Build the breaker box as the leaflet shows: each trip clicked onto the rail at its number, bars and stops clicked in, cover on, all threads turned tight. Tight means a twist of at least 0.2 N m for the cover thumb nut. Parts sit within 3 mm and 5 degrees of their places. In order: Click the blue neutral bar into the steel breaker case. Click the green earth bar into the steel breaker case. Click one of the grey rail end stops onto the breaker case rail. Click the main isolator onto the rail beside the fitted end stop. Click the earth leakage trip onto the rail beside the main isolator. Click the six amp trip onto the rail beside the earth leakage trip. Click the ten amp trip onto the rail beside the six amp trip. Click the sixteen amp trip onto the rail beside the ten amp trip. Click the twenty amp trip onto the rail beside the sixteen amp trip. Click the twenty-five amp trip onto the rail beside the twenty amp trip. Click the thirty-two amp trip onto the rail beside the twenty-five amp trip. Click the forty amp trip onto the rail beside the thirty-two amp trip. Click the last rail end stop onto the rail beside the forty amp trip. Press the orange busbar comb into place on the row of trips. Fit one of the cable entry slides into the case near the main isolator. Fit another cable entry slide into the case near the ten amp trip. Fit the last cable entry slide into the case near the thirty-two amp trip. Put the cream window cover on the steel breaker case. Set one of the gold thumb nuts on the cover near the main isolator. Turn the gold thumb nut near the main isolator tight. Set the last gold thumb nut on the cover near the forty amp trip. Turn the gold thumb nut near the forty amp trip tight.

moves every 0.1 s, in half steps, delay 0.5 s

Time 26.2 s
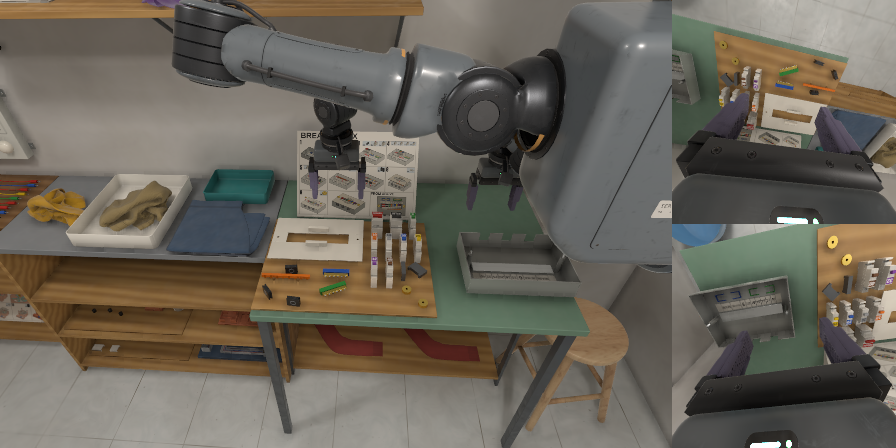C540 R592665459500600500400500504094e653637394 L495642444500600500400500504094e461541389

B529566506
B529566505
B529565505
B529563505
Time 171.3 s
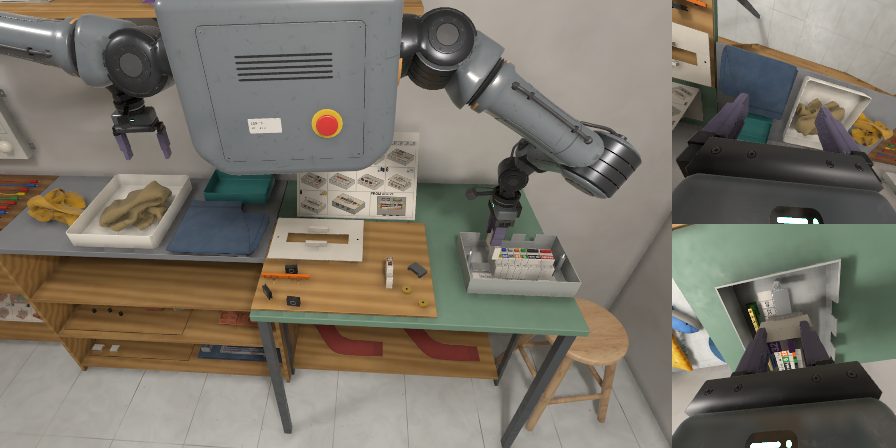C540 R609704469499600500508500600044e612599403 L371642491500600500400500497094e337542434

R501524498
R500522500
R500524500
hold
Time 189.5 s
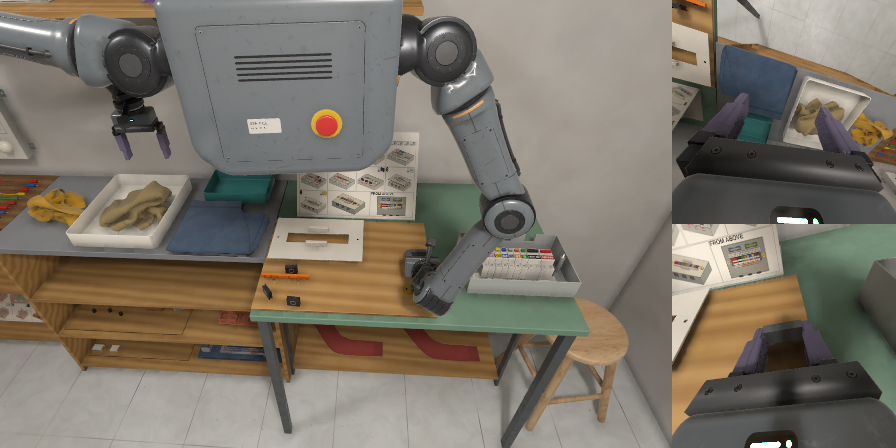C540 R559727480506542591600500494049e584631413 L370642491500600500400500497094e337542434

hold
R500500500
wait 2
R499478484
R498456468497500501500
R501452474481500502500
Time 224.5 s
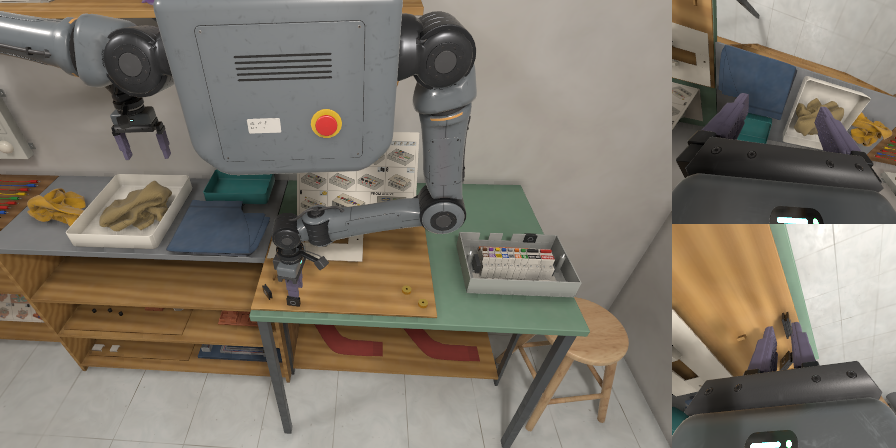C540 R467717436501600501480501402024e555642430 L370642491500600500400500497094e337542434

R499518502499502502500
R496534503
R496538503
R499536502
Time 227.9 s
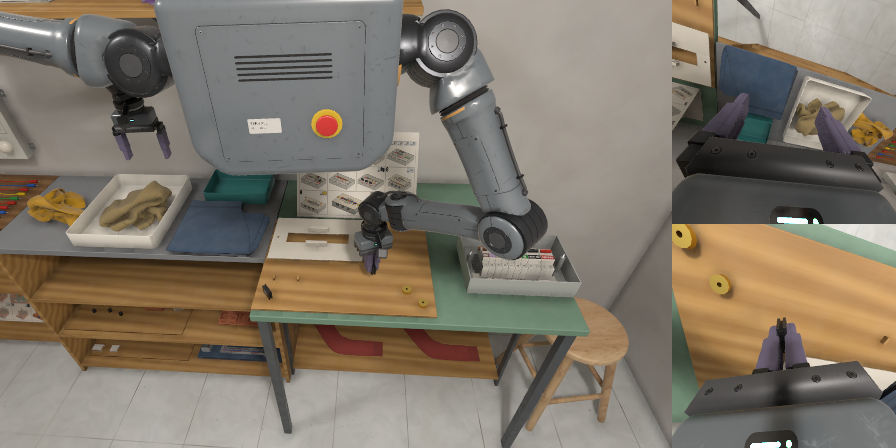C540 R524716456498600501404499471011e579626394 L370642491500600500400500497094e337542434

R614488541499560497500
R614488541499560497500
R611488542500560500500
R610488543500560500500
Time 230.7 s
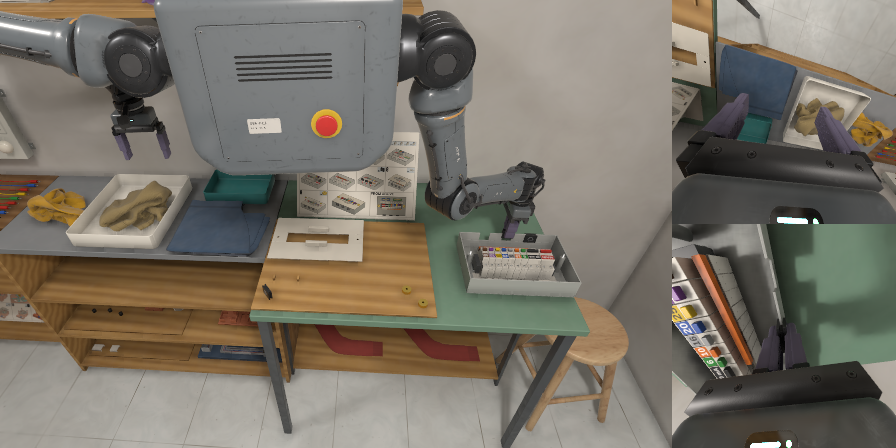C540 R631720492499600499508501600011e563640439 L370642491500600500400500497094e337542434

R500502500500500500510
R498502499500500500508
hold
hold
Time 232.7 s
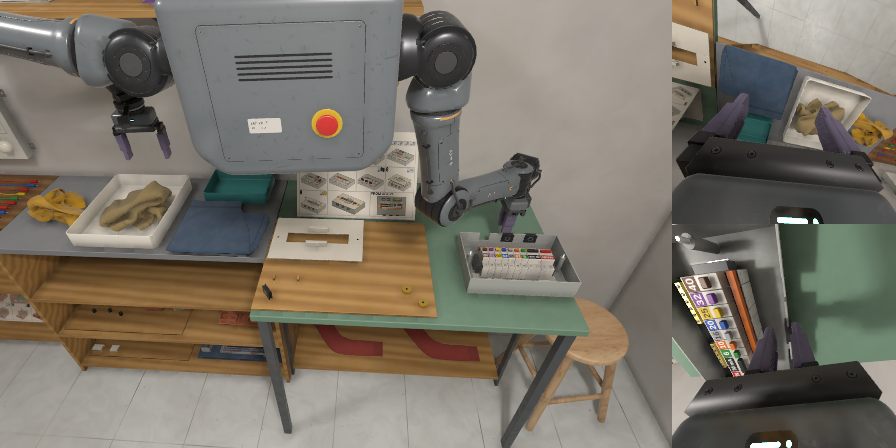C540 R623710490500600500498500600024e555642434 L370642491500600500400500497094e337542434

R381506470500460500500
R381506470499460502500
R382506473499458502500
R382506473502458501500
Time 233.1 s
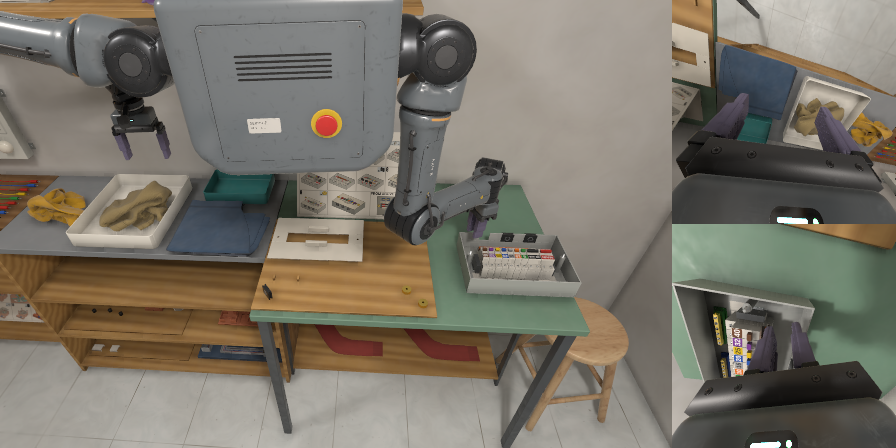C540 R598710483500600499468501595024e537642420 L370642491500600500400500497094e337542434

R381506470502460501500e583472433
R380508469499458502500e603476460
R380508472499458502500
R380508472501458503500
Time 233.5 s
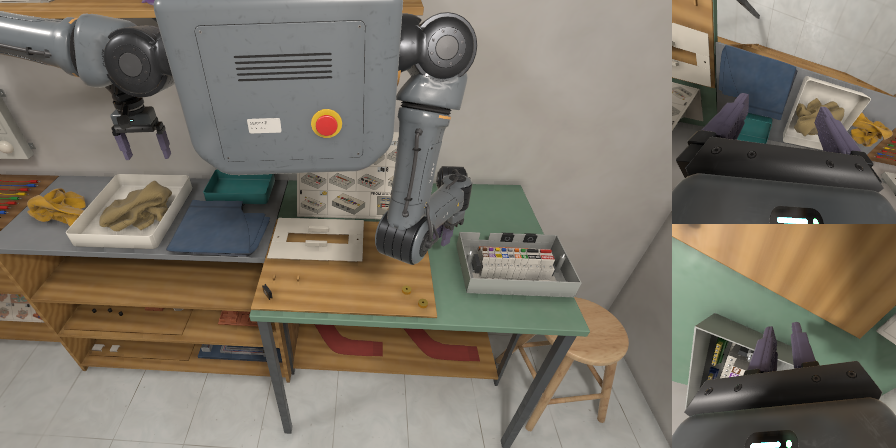C540 R571711477501600499440501580024e532637400 L370642491500600500400500497094e337542434

R381506470501458503500
R381506470500460500500
R381508470500460500500
R383508471500458500500
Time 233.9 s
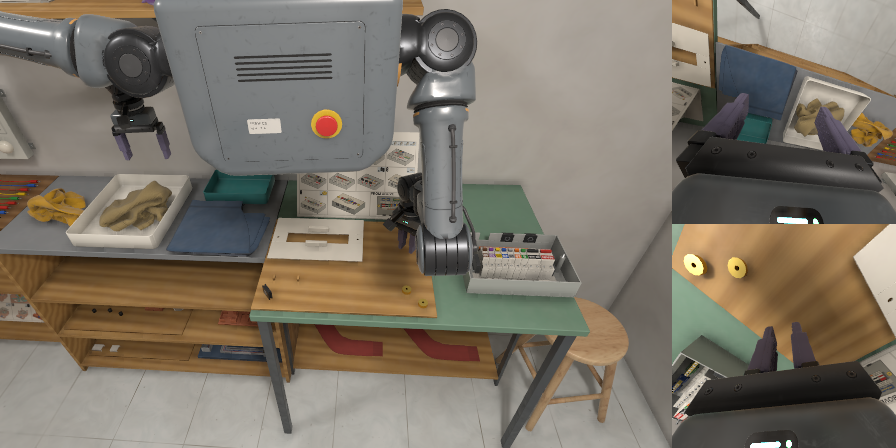C540 R545713470501600499418501557024e550631386 L370642491500600500400500497094e337542434

R385506472500458500500
R385506472500458500500
R383508471499460502500
R382508473499460502500
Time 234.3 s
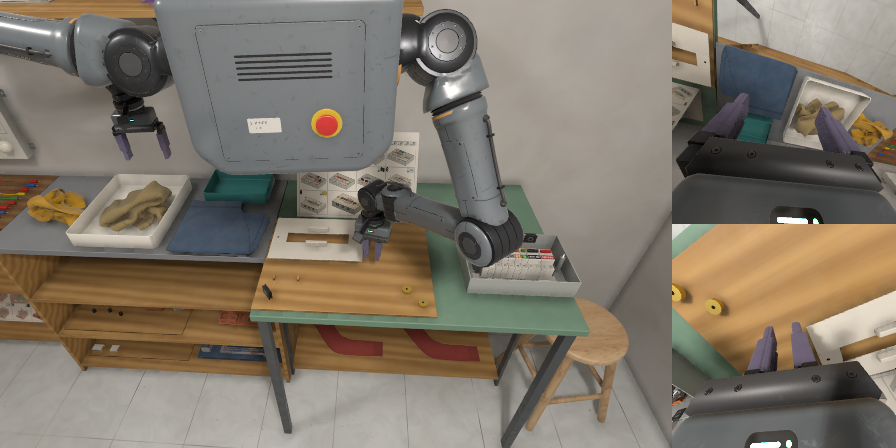C540 R519714464501600500404501529024e571631396 L370642491500600500400500497094e337542434

R382506473500458500500
R382504473500458500500
R383504471500460500500
R388504471500460500500
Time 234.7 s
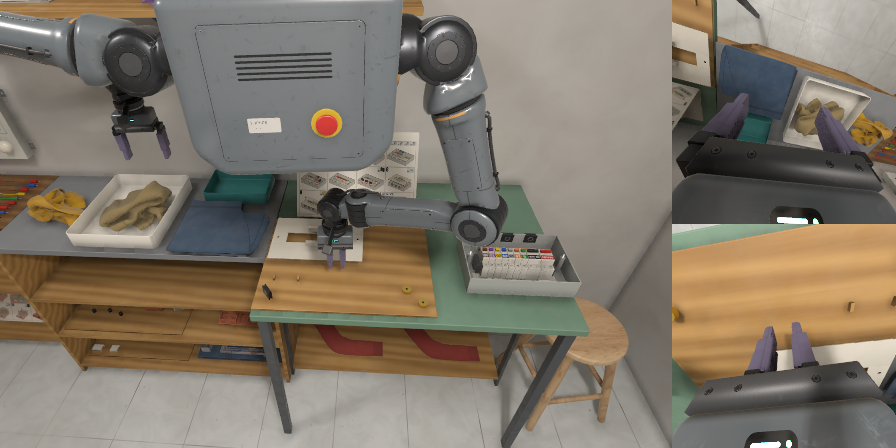C540 R493715457501600501400501498024e570637415 L370642491500600500400500497094e337542434

R408504479499468502500
R436502485499478502500
R470502493500488500500
R490500498
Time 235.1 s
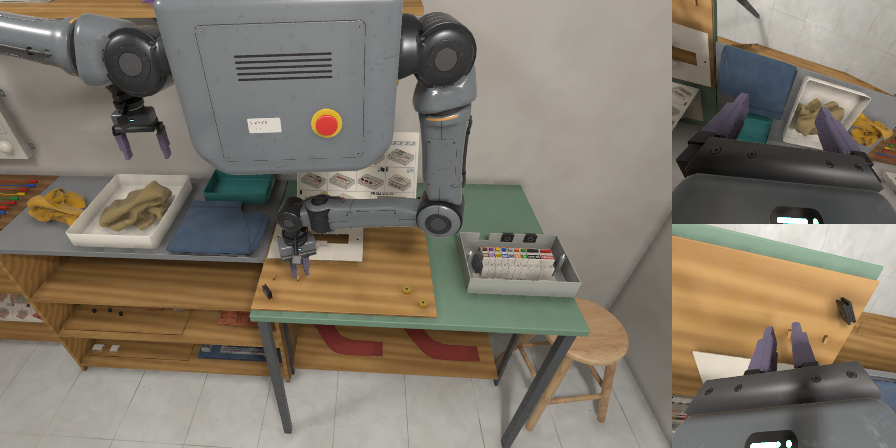C540 R467717450501600501406501467024e552642428 L370642491500600500400500497094e337542434

hold
hold
R501524498497500501500
R502550496497498501500
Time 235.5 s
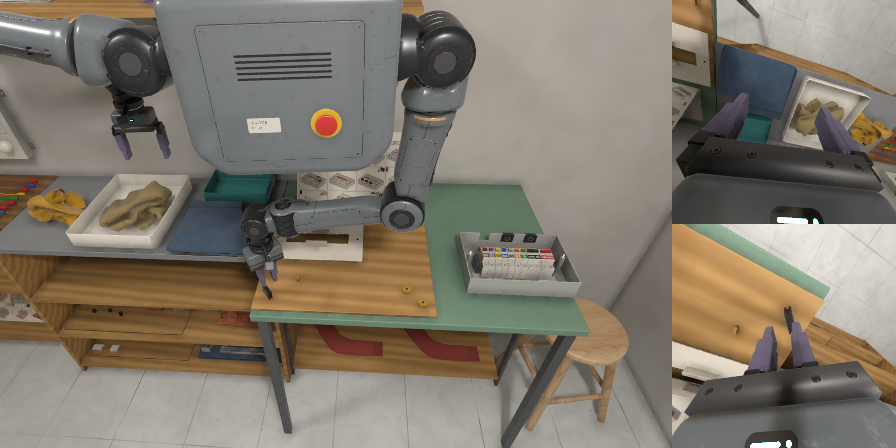C540 R447717445500600501416501445024e534642433 L370642491500600500400500497094e337542434

R502554496e490498513
R500544500e489498515
R501526503
hold
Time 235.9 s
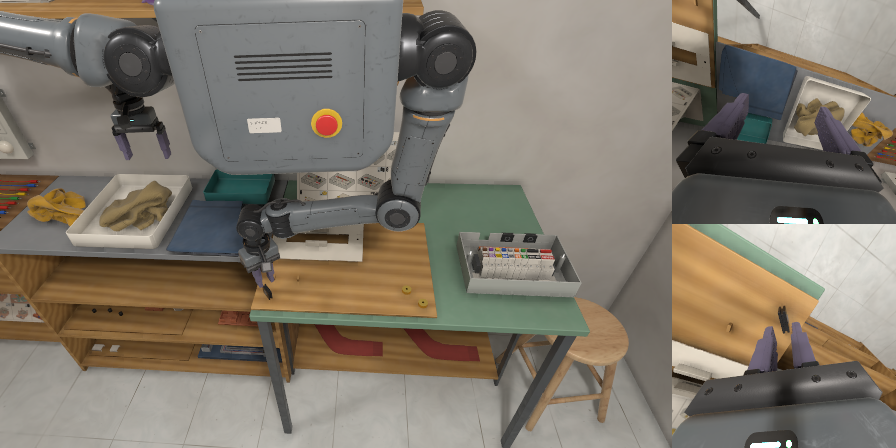C540 R446717445500600501417501444024e533642433 L370642491500600500400500497094e337542434

hold
R500500500499500502476
hold
hold
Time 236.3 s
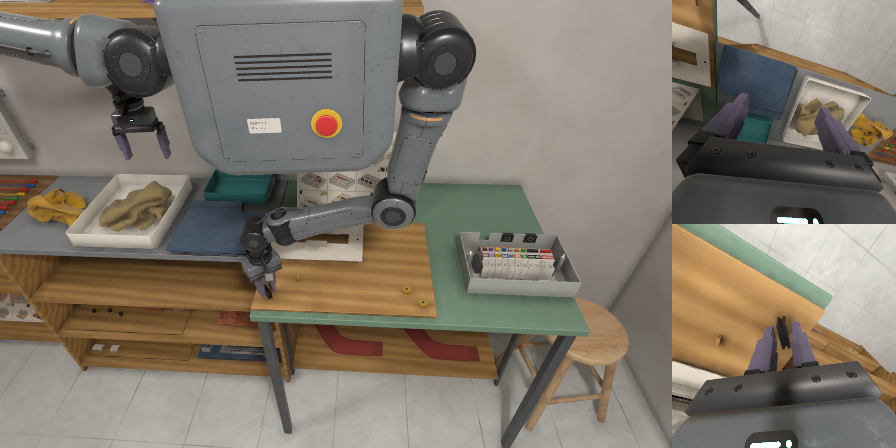C540 R446728444500600500418500443024e530642435 L370642491500600500400500497094e337542434

hold
hold
hold
hold
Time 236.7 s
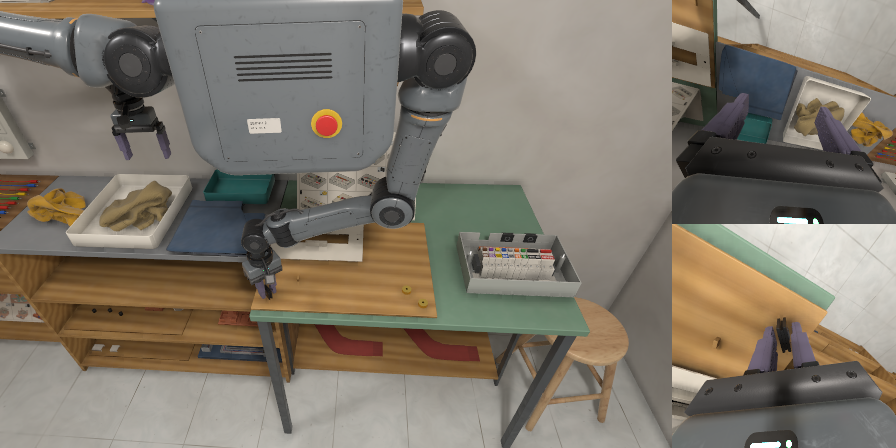C540 R446729444499600500418499443024e530642435 L370642491500600500400500497094e337542434

hold
R508470502500498500500
R523446507500496500500
R563458517501490498500
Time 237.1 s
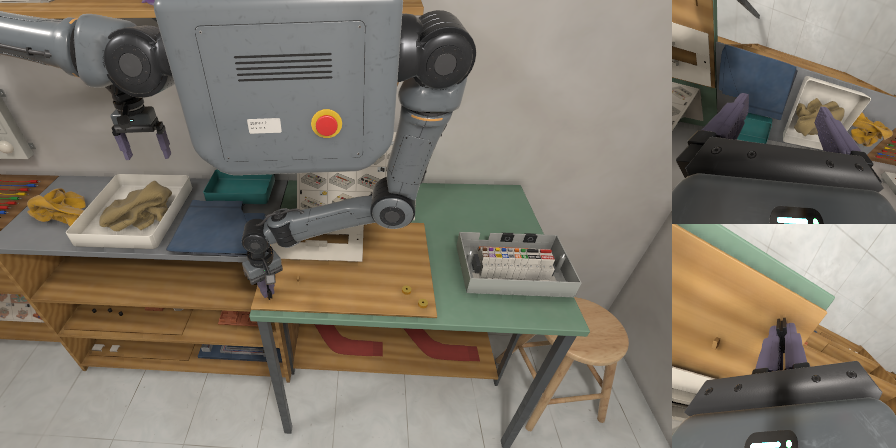C540 R446729444499600499418499443011e530642435 L370642491500600500400500497094e337542434

R597480529501486498500
R617490533500484500500
R619492534500482500500
R617492533501482498500
R615490533501484498500
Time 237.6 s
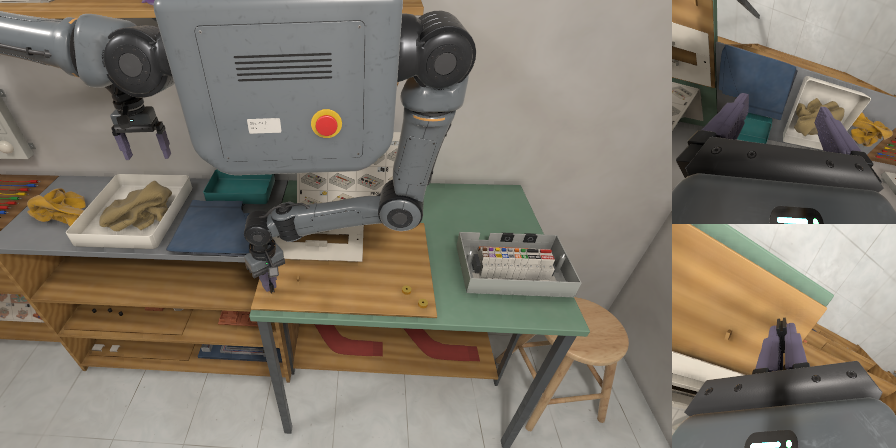C540 R450722445499600500419499441011e534642433 L370642491500600500400500497094e337542434

R617490533498484499500
R617492533498482499500e566476465
R615492533501482498500e560474471
R616490535501482498500e552476469
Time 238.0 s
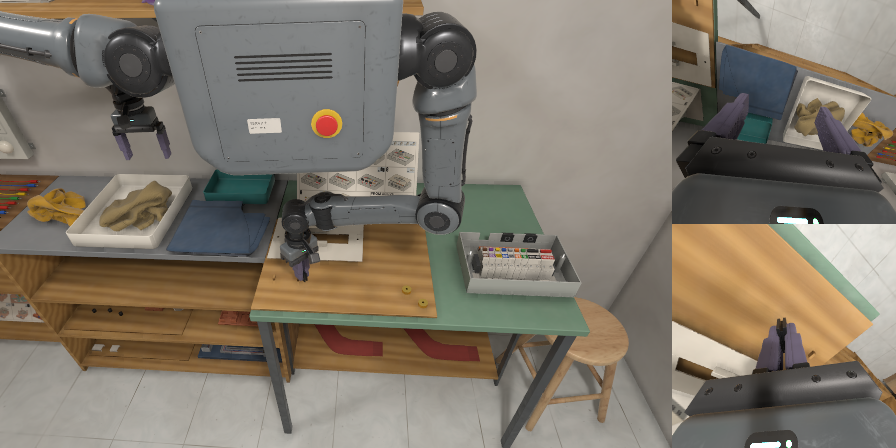C540 R474719453499600500427499431011e555642429 L370642491500600500400500497094e337542434

R613490532500484500500e545476470
R615490533500484500500e547474485
R615490533500482500500
R614490534501482498500
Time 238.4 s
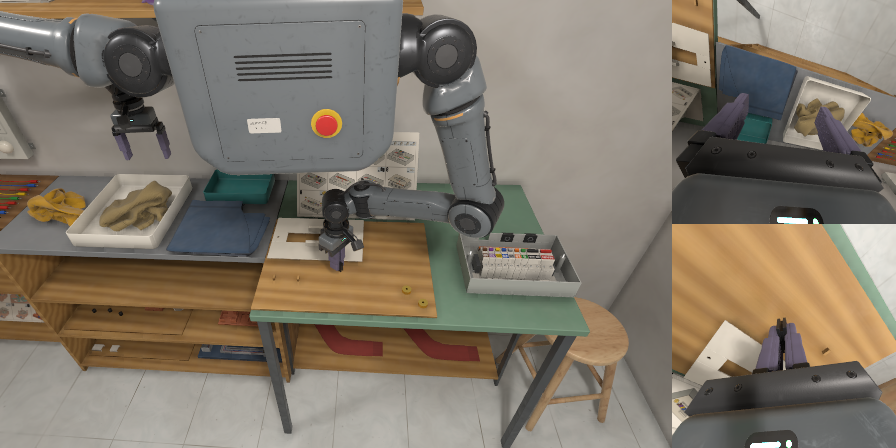C540 R500717460499600499437499422011e572637421 L370642491500600500400500497094e337542434

R615490533499484497500
R613490532498484499500
R615490533500482500500
R617490533500482500500
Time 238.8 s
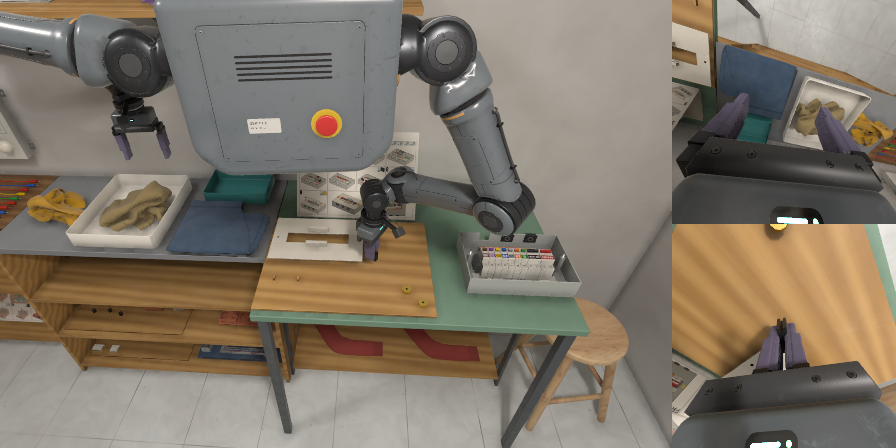C540 R525715467499600500448499415011e583631416 L370642491500600500400500497094e337542434

R615490533500484500500
R612490534500484500500
R615490533500482500500
R614490534500482500500
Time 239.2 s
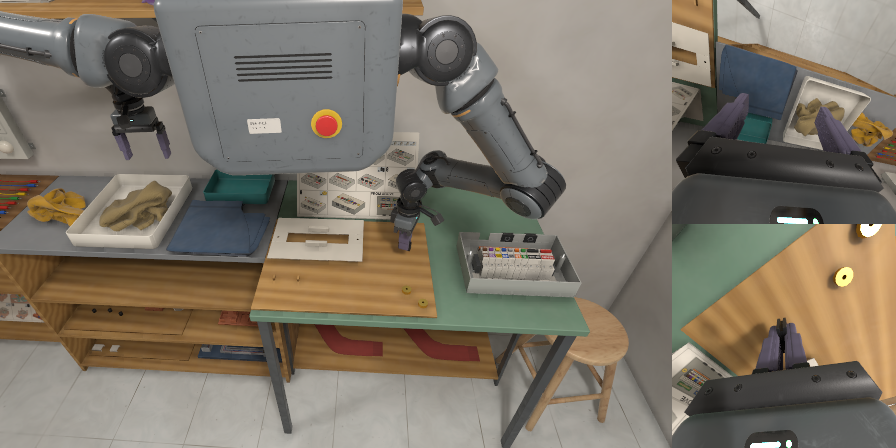C540 R550712475500600499460500409011e597623419 L370642491500600500400500497094e337542434

R614492534501484498500
R615496533501484498500
R612500531500484500500
R601506530500484500500
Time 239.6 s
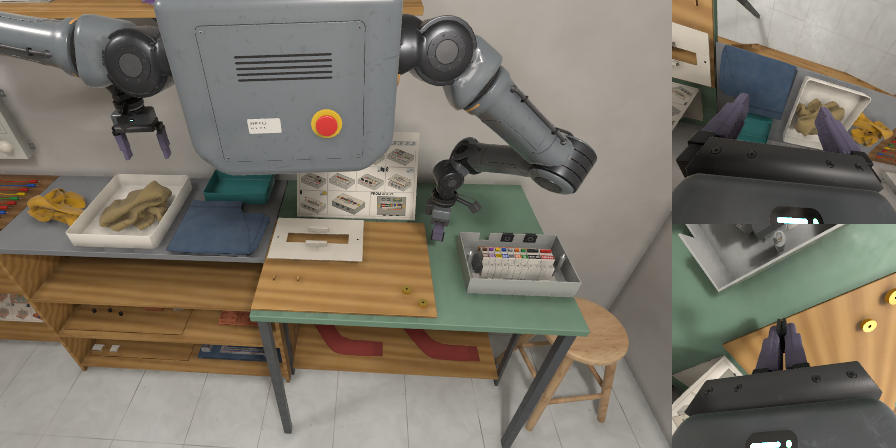C540 R576710482500600499472499404011e609611422 L370642491500600500400500497094e337542434

R568520521501490498500
R535532510501494498500
R513524502
hold
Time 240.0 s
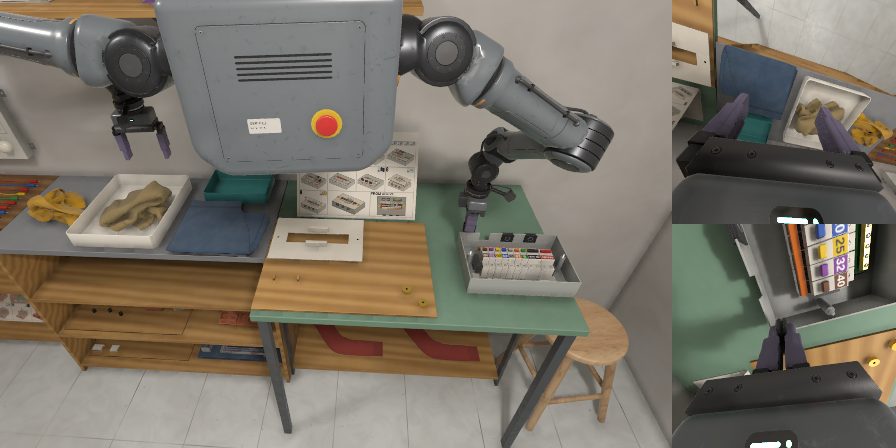C540 R601709489500600499485499401011e615602427 L370642491500600500400500497094e337542434

R500500500
hold
hold
hold
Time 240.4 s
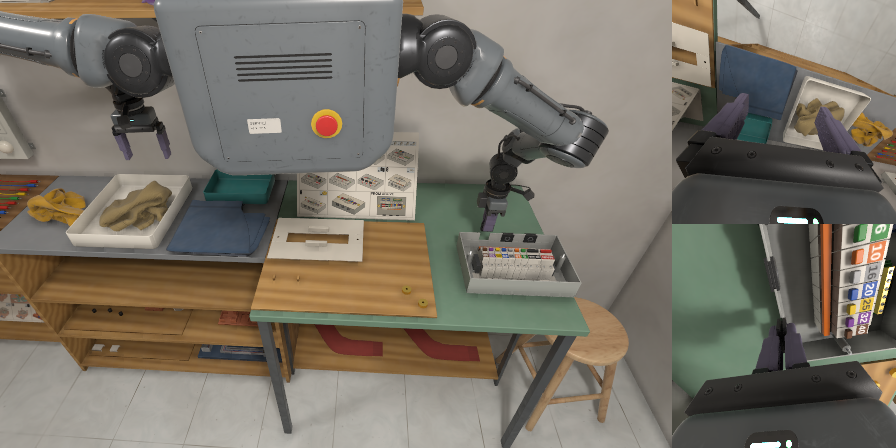C540 R614714493500600499492499400011e615602432 L370642491500600500400500497094e337542434

R499510502
R497520501501500503500
R497528501
R498532499
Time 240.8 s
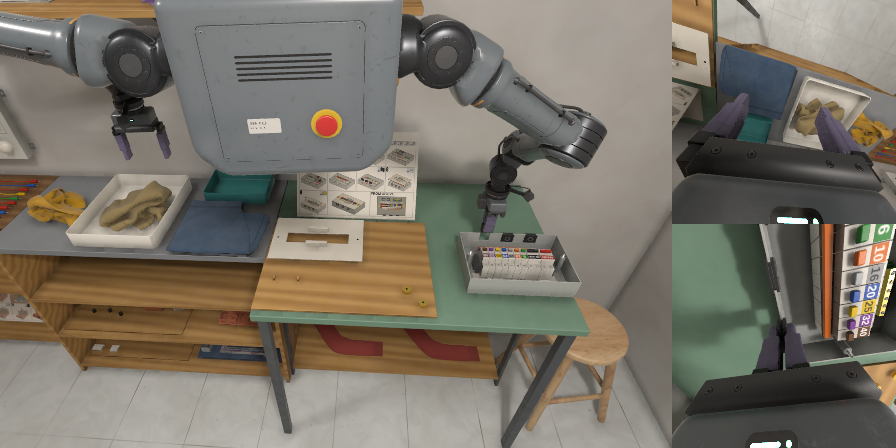C540 R614714493501600500492500400011e615603432 L370642491500600500400500497094e337542434

R500532500
R500528500
R500516500
hold
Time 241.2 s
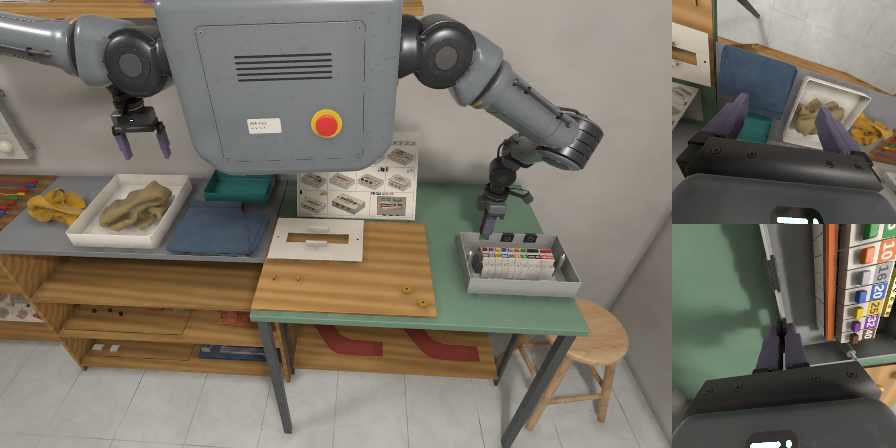C540 R613717493500600500492500400011e614604432 L370642491500600500400500497094e337542434

hold
hold
R500502500500500500510
R500502500500500500508
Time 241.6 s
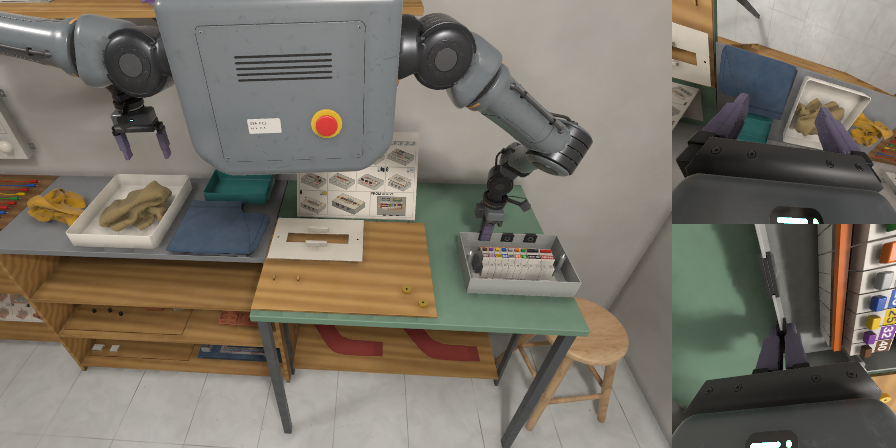C540 R613723493500600500492500400011e611608434 L370642491500600500400500497094e337542434

hold
hold
hold
hold
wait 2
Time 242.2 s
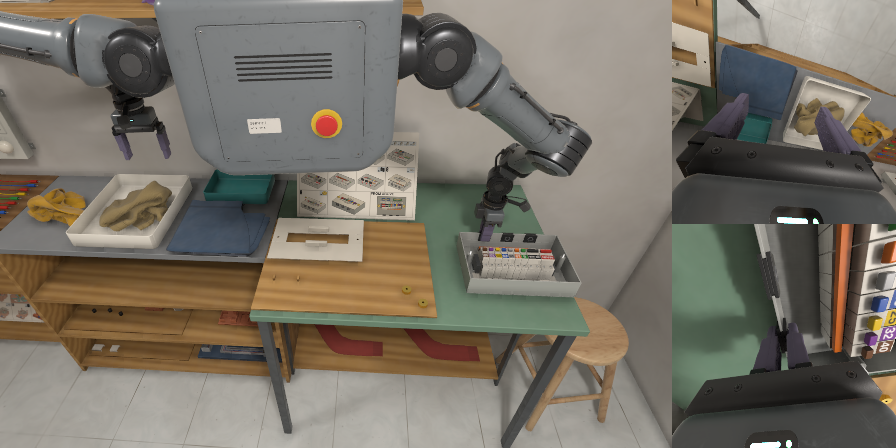C540 R614723493500600500492500400021e611609434 L370642491500600500400500497094e337542434

R500464500
R493432501500504500540e524466478
R465432503500526500540
R423452503500552500540
R393478507499568502540
R383496509499578502540
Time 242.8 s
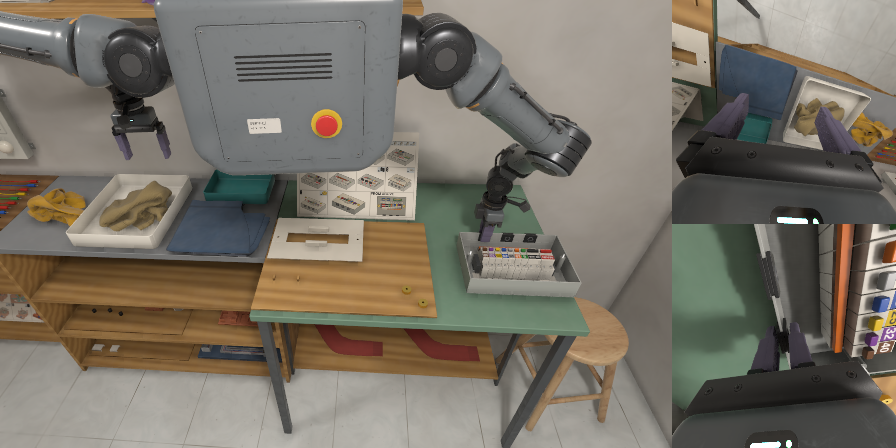C540 R613723493500600500492500400019e611609434 L370642491500600500400500497094e337542434

R379506509499580502540
R379508509500580500533
R379506509500580500500
R379506509499580502500
